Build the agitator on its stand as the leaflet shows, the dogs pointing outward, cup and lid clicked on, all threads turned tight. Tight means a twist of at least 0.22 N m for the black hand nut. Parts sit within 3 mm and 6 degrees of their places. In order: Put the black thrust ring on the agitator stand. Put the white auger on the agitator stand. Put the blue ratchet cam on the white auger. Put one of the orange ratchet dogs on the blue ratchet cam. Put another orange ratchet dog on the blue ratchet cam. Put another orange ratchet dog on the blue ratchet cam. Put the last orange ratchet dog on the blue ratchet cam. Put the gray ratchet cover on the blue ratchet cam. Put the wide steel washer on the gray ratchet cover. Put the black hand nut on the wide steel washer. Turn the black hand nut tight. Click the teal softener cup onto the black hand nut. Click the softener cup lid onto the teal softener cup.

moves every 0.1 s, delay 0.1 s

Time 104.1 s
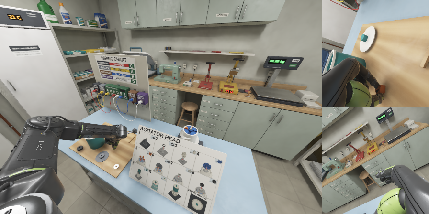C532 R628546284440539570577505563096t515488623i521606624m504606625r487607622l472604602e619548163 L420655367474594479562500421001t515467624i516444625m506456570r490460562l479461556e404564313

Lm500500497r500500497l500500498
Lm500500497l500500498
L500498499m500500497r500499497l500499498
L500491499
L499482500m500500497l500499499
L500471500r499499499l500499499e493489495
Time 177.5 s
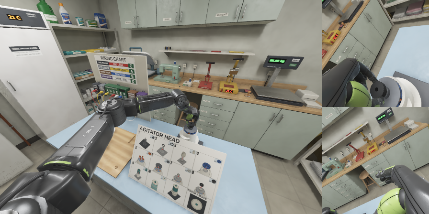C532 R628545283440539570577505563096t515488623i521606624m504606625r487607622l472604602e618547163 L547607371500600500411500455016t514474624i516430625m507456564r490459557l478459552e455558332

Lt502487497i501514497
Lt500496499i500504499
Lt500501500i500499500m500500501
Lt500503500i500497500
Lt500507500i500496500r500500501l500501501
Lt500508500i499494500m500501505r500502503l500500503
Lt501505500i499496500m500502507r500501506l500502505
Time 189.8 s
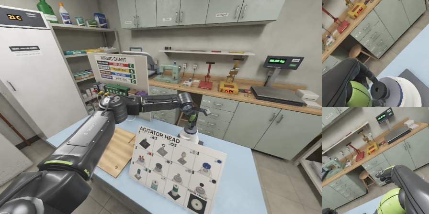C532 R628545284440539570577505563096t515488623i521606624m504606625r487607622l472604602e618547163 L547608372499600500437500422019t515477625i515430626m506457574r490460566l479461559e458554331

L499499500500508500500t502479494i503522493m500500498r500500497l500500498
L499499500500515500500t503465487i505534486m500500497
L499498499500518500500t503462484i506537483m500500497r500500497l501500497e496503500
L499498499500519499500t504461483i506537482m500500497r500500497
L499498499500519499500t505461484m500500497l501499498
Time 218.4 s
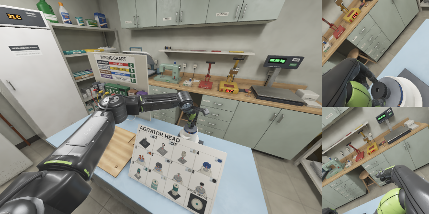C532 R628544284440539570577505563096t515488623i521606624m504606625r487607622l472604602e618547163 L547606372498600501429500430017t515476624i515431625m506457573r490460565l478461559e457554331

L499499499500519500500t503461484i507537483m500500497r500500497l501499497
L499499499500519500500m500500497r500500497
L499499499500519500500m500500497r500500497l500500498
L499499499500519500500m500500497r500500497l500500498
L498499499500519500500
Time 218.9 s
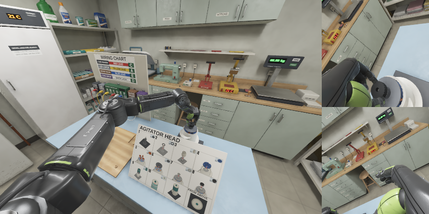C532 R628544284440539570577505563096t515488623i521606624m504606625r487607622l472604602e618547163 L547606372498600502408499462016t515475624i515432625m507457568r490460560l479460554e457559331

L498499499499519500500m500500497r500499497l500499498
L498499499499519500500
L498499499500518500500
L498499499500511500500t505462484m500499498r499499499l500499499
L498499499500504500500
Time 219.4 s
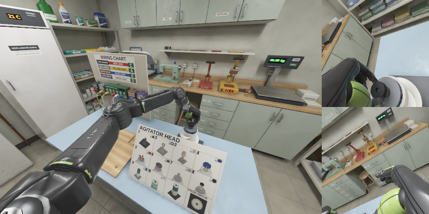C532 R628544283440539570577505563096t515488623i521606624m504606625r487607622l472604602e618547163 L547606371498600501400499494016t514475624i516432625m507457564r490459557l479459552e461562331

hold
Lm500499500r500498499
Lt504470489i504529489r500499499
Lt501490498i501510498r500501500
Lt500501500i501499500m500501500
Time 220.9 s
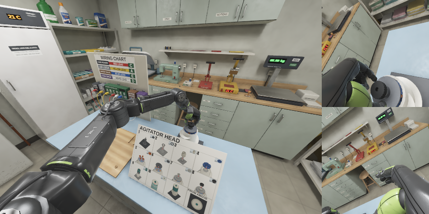C532 R628544283440539570577505563096t515488623i521606624m504606625r487607622l472604602e618547163 L547607372498600501409498459028t515483624i515423625m507457573r490460564l478461558e456558331

L500498499500459499500r500500502l500500502
L500498499501456499500r500500502l500500501
L500499499501454499500
L499500499500452499500
L499499499500452499500
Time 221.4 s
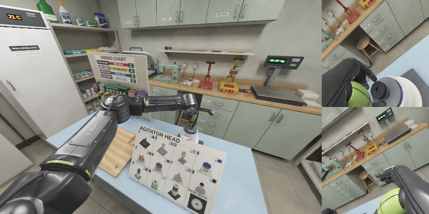C532 R628544283440539570577505563096t515488623i521606624m504606625r487607622l472604602e618547163 L547607372498600501458501409028t515483624i515423625m507456574r490460566l478461559e461554331

L498499499500452500500
L499500499500452500500
L499501499500452500500e553503483
Re501502501 L498500498500458500500
L498500498500475500500
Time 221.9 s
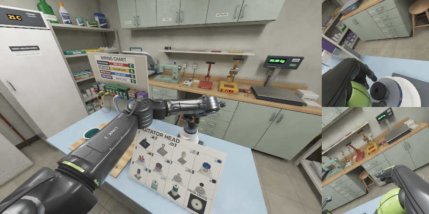C532 R628545284440539570577505563096t515488623i521606624m504606625r487607622l472604602e618548163 L547607372499600502543502410028t515483624i515423625m507456574r490460566l478461559e482555326

hold
hold
L497499499
hold
hold
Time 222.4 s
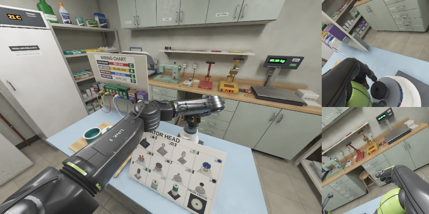C532 R628544284440539570577505563096t515488623i521606624m504606625r487607622l472604602e618548163 L547607372499600502555502417028t515483624i515423625m507456574r490460566l478461559e489555323

hold
L499498500t500498500i500502500
L499497500t500495500i500505500
L498497500500500500500
L498498499500503500500t500496500i500505500
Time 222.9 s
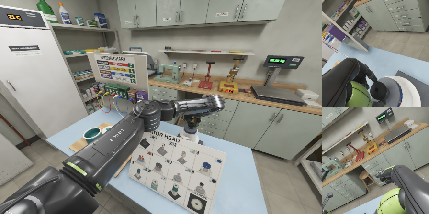C532 R628544284440539570577505563096t515488623i521606624m504606625r487607622l472604602e618548163 L547606372498600501555502416022t515479624i515427625m507456574r490460566l478461559e489555323

L499498500500520500500t500496500i500505500
L499498500500538500500t500496500e462493516
L498498500500546500500t500500499i500501500
L497498499499548501500t500493498i501507498m500500499r500500499l500500499
L498498500499549501500t500485496i502514496m500500497r500500497l501500497e458500509
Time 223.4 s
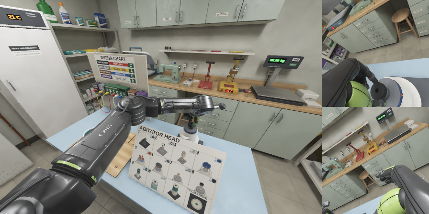C532 R628544284440539570577505563096t515488623i521606624m504606625r487607622l472604602e618548163 L547606372498600501495501400019t516477624i515430625m507456574r490460566l478461559e471553329

L498499500500549500500t500480495i502519494
L498498500500548500500i502518495m500500497r500500497l501499497
L498498500499546500500m500500497r500500497l501499497
L498498500499544500500i503518495m500500497
L498498500500542499500m500500497r500500497l500500498
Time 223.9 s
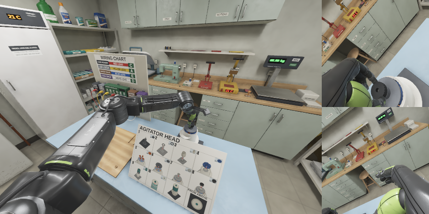C532 R628544284440539570577505563096t515488623i521606624m504606625r487607622l472604602e618548163 L547607371497600501426499433017t516476624i515431625m507456569r490460561l479460555e458556331

L498498501500535499500t499482495m500500497l500500498e502510500
L498498501499524499500m500500497r500499497l500500498
L499499499500499500500
Lm500500497l500499499
Lm500499498r500499499
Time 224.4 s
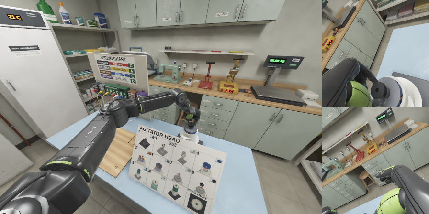C532 R628545283440539570577505563096t515488623i521606624m504606625r487607622l472604602e618548163 L547607371498600502408499462017t514476624i515431625m507456565r490459558l479460552e456559331

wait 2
Lt501483496i502517496r500499499l500499499
Lt501492499i501508499
Lt500501500i500499500r500501500l500501500
Lt500502500i500497500r500501501l500501501
L498499500t500504500i500496500
Lt500505500i500495500m500501504r500500503l500500502
Lm500500506r500501504l500501503
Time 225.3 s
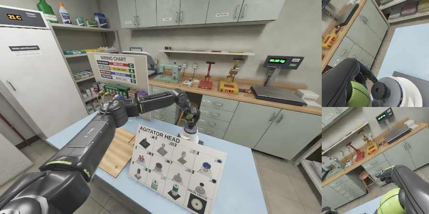C532 R628545284440539570577505563096t515488623i521606624m504606625r487607622l472604602e618548163 L547607372498600502408499461023t514479624i515428625m507455563r491459557l478459552e457559331

Lm499500506r500502504
Lt501501500i500499500m499500506r500500505l501501505
L499499499500490500500i500499500m500501505
L499499499500477499500r499499503l501500504
L498499499501469499500
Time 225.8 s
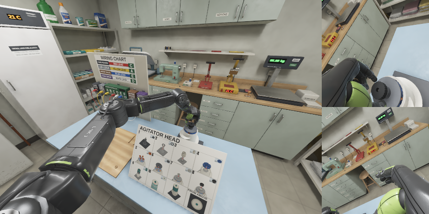C532 R628545283440539570577505563096t515488623i521606624m504606625r487607622l472604602e618548163 L547607371497600502410498456027t515482624i515424625m506456572r491460564l479461558e457559331

L498498499501467499500m500500501r500500501l500500501
L499498499501477499500r500500501
L500499500500490500500
hold
L498499500
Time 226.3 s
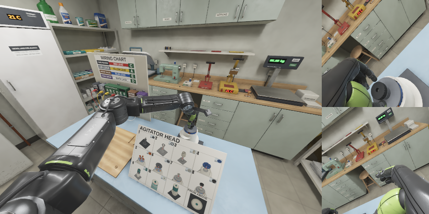C532 R628545283440539570577505563096t515488623i521606624m504606625r487607622l472604602e618548163 L547607372498600502437500423027t515483624i515424625m506457574r490460566l479461559e458556331

Lt500498500i500502500
Lt500495500i500505500
L498500499
Lt500496500i500505500
Lt500497500i500505500
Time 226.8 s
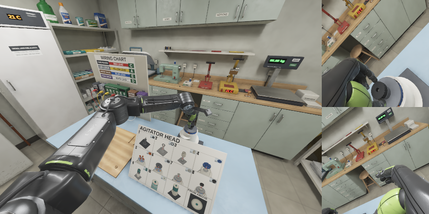C532 R628545283440539570577505563096t515488623i521606624m504606625r487607622l472604602e618548163 L547607372498600502437500423021t515478624i515428625m506457574r490460566l479461559e458556331

Lt500497500i500505500
Lt500499500i500502500
L499499500500505500500t501484496i502516495m500500498r500500498l500500499
L498499500500513500500t503470490i505530489m500500497r500500497l501500497
L498499499500518500500t503462485i506537484m500500497
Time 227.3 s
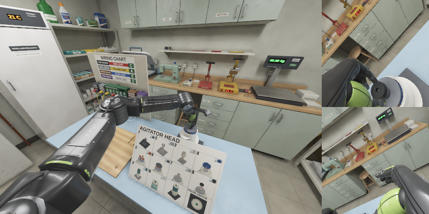C532 R628545283440539570577505563096t515488623i521606624m504606625r487607622l472604602e618548163 L547607372498600502430500428017t516476624i517432625m507457572r490460564l479461558e457556331

L499498499500519500500i504536484m500500497r500500497l501499497
L499498499500519500500t505463485i502536483m500500497r500500497
L498498499500519500500m500500497l500500498
L498499499500519500500m500500497r500500497l500500498
L498499499499519500500e505504500
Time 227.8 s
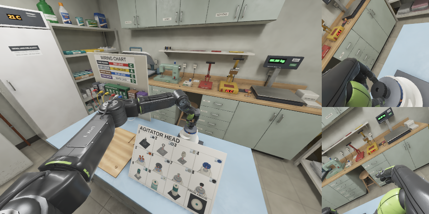C532 R628545283440539570577505563096t515488623i521606624m504606625r487607622l472604602e618548163 L547607371498600502411499454016t515475624i516432625m507457568r490460561l479460555e456559331

L498499499499519500500m500500497r500499497l500499498
L498499499500519500500
L498499499500519500500m500500497r500499498l500499498
L498499499500518500500
L498499499500513500500
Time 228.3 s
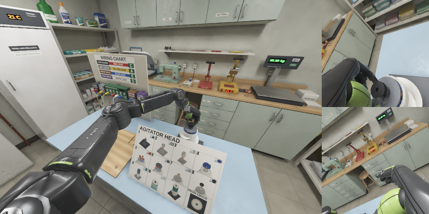C532 R628545283440539570577505563096t515488623i521606624m504606625r487607622l472604602e618548163 L547607371498600502401499487016t515475624i516432625m507456564r490459557l478459552e459562331

L498499499500506500500t506463485m500498499r500499499l500499499
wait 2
Lt504475492i503525492
Lt501494499i501506499m500501500
Lt500502500i500499500
Lt500504500i500497500
Lt500508500i500494500m500500501r500501501l500501501
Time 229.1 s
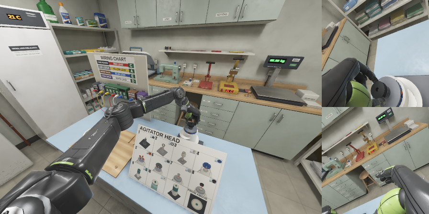C532 R628545283440539570577505563096t515488623i521606624m504606625r487607622l472604602e618548163 L547607371499600502400499495019t515476624i516430626m507455563r490458556l478458551e461563331

Lt500508500i499492500m500501506r500501504l501502504
Lt500504500i499495500m500502507l500501503
Li499499500m500501507r500501507l501502506
L499498499500495500500t500499500m500500506
L499498500500481500500r500500504l500500503
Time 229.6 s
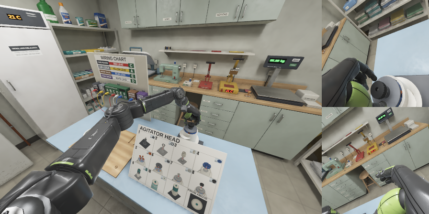C532 R628545283440539570577505563096t515488623i521606624m504606625r487607622l472604602e618548163 L547607371498600502400498494029t515484624i515423626m507457571r491460562l479460556e461563331

L498498500501467500500i500501500r500500502l500500502e485486502
L498498499501462499500
L499499498501461499500e496493501
L500499499500459499500
L500500500500455499500
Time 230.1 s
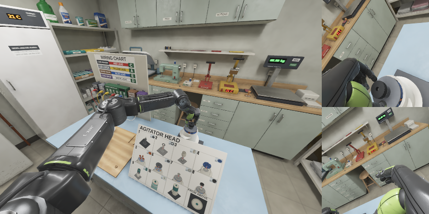C532 R628544283440539570577505563096t515488623i521606624m504606625r487607622l472604602e619548163 L547606372498600502417499444028t515483624i515424626m507457574r491460565l479461559e456557332

L500499500501453499500
L499499499501452499500
L498499499501452499500
L498499499500452499500
L499500498500452500500e550499486
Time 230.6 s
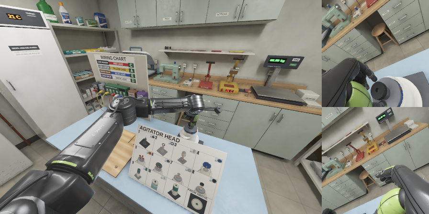C532 R628544284440539570577505563096t515488623i521606624m504606625r487607622l472604602e618548163 L547606372498600502487502401028t515483624i515424626m507457574r491460565l479461559e469555330

L499500498500452500500e552495481
L499499498500461500500
L498500498500479500500
hold
hold
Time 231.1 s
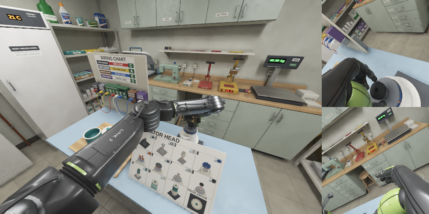C532 R628545284440539570577505563096t515488623i521606624m504606625r487607622l472604602e618548163 L547607372498600502554503416028t515483624i515424626m507457574r491460565l479461559e488555323

hold
L498498499t500495500i500506500
hold
L498498500i500506500
L498498500500503500500t500496500i500506500
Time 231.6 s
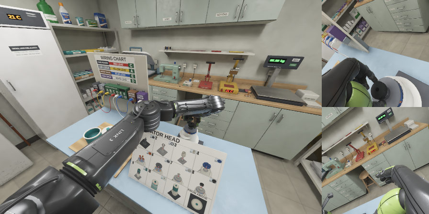C532 R628545284440539570577505563096t515488623i521606624m504606625r487607622l472604602e618548163 L547607372498600502555503416022t515480624i515428626m507457574r491460565l479461559e489555323

L498498500500520500500i500506500
L499498500499538500500t500498500i500504499
L498498500499547501500t500491498i501511497m500500498r499500499l500500499e456497516
Re501502501 L498498499499549501500t501483496i503518495m500500497r500500497l501500497
L498498499500549500500t500480495i503520494m500500497r500500497e457498509
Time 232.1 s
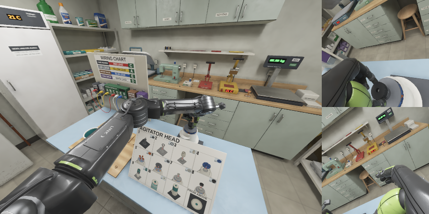C532 R628545284440539570577505563096t515488623i521606624m504606625r487607622l472604602e618548163 L547607372497600502512502401019t516478625i515432626m507457573r490460565l479461559e475555328

Re501504501 L498498499500548500500t499479494i503521493m500500497r500500497l501499497
L498497499499547500500m500500497r500500497l500500498
L498497499499547500500m500500497l500500498
L498497500499544500500i504522493m500500497r500500497l500500498e487506500
L498497500499542500500
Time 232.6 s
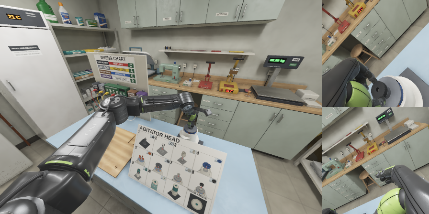C532 R628544283440539570577505563096t515488623i521606624m504606625r487607622l472604602e618548162 L547607371497600502431499428017t516476624i514431626m507457568r490460560l479461555e457556331

L498497500499534500500t500482495m500500497r500499497l500499498
L498497499499524499500
L498497499499516500500
L498499499500499500500t499481495m500499498r499499499l500499499
hold
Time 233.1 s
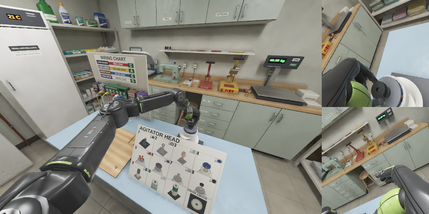C532 R628545283440539570577505563096t515488623i521606624m504606625r487607622l472604602e618547162 L547607371498600502403499475017t516476624i515432626m507457564r491459557l479459552e457560331

hold
Lt502481495m500499499r500498499
hold
Lt501483496i502520494
Lt501492498i501509498r500501500
Lt500501500i500499500m500501500
Lt500502500i501497500
Lt500504500i500496500
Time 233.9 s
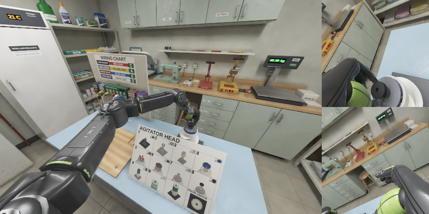C532 R628545283440539570577505563096t515488623i521606624m504606625r487607622l472604602e618548163 L547607372498600503405499469019t514477624i516430626m507455562r490458556l478459551e456560331

Lt500507500i500494500m500501504r500501503l500501502
Lt500505500i499494499m500501506r500501504l501503503
Li500497499m499499507r500501507l501502505
Lt501500500m499500506
L499499499500489500500i500501500m500500506r500500504l500501503
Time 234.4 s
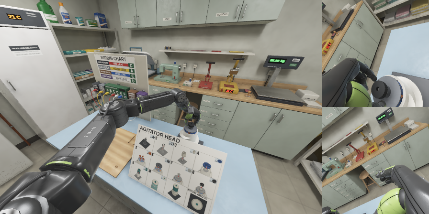C532 R628545283440539570577505563096t515488623i521606624m504606625r487607622l472604602e618548163 L547607372498600502405499469028t514483624i515423625m506456569r490460562l479461556e457560331

L499499499500473499500r500500502l500500502
L498498499501464499500m500500502r500500502l500500502
L499498499501462499500r500500502
L499499500501472499500l500500501
L499499500500488499500
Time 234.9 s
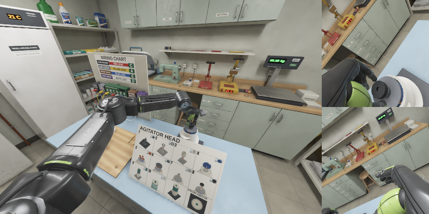C532 R628544283440539570577505563096t515488623i521606624m504606625r487607622l472604602e618548163 L547607372498600502429500430027t515483624i515424625m506457574r490460565l479461559e457555331

hold
hold
hold
L499499499
hold
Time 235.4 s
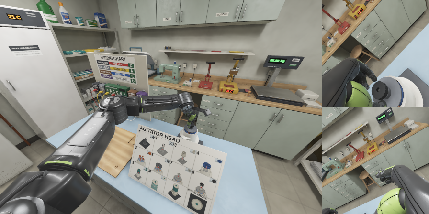C532 R628544284440539570577505563096t515488623i521606624m504606625r487607622l472604602e618548163 L547607372498600502437501423027t515483624i515424625m506457574r490460566l478461559e458555331

L500499498
hold
hold
hold
L498500500t500495500i500504500
hold
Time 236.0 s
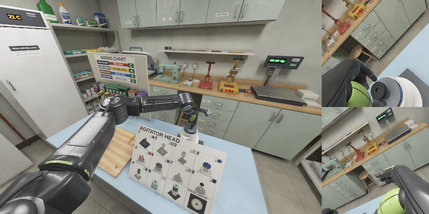C532 R628544283440539570577505563096t515488623i521606624m504606625r487607622l472604602e618548163 L547607371498600502437501423027t515482624i515424625m506457574r490460566l478461559e458555331

Li500504500
Lt500497500i500503500
Lt500497500i500503500
L498499499500501500500t500497500i500503500
L498499499500507500500t500502500i500503500e498498500
L499499500500514500500t500495499i500505499
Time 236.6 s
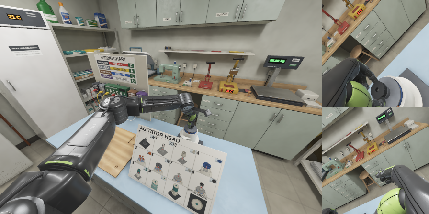C532 R628545284440539570577505563096t515488623i521606624m504606625r487607622l472604602e618548163 L547607371498600502435500424019t515477624i515429625m506457574r490460566l478461559e457555331

L499499500500518500500t501480495i502519495m500500498r500500498l501499499
L499499499500519500500t503466488i504531488m500500497r500500497l501499497
L499498499500519500500t504462485i506535485m500500497r500500497
L499498500500519500500t504462485i507536485m500500497r500500497l501500498
L499498499500519500500m500500497r500500497l500500498
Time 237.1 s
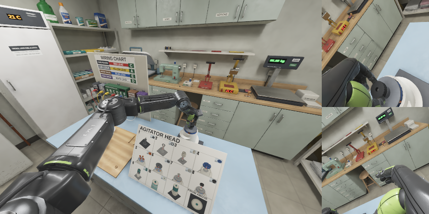C532 R628545283440539570577505563096t515488623i521606624m504606625r487607622l472604602e618548163 L547608372498600502414499449016t516475624i515432625m506457571r490460563l479460556e456558331

L498498499500519500500t503462484m500500497r500500497l500500498
L498499499500519500500i507535484m500500497r500500497l500500498
L499499499500519500500m500500497r500500497l500499498
L499499499500519501500
L499499499500518501500m500500497r500499498l500499498
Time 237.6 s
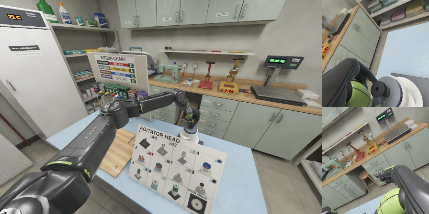C532 R628545283440539570577505563096t515488623i521606624m504606625r487607622l472604602e618548163 L547607372499600502402499478016t516475624i515432625m506457566r490460559l479460553e458561331

L499499499500512500500
hold
Lt502463484m500498499r499499499l500499499
hold
Lt501471490i505528490m500499500
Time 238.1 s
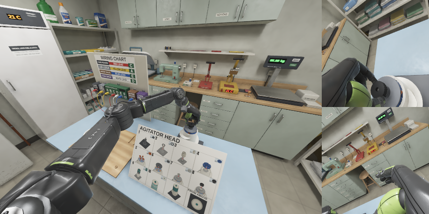C532 R628545283440539570577505563096t515488623i521606624m504606625r487607622l472604602e618548163 L547607372499600502400499495016t516475624i515432625m506456563r490459557l478459551e461562331

Lt501490498i502510498m500501500r501500500
Lt501501500i500499500r501501501l500501501
L498499499t501503500i500497500m500501500
L498499499t501504500i500495500
Lt500508500i500491500m500501505r499500503l501501503
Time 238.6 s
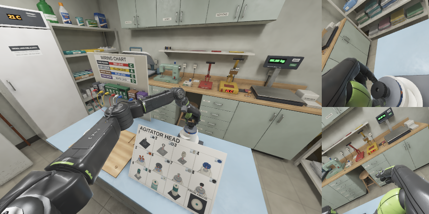C532 R628545283440539570577505563096t515488623i521606624m504606625r487607622l472604602e618548163 L547607371498600502400499495020t515477624i515429625m506456563r491459557l478459552e461562331

Lt499506500i500494500m500500506r500501504
Lt499503500i500499500m500500506
Lm500500506r500500505l501502503
Lt500499500m500500505
Lr499499503l500501503
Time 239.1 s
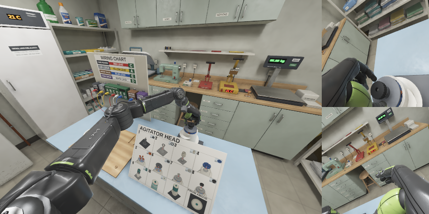C532 R628545283440539570577505563096t515488623i521606624m504606625r487607622l472604602e618548163 L547607371498600502400498495029t515484624i515423625m506457570r491460562l479461555e461562331

Lm500500502r500500502
hold
Lr500500501l500499501
hold
L498499500l500499501
Ll500500501
L498499500
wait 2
L499498499
L500498498500497500500e501494501
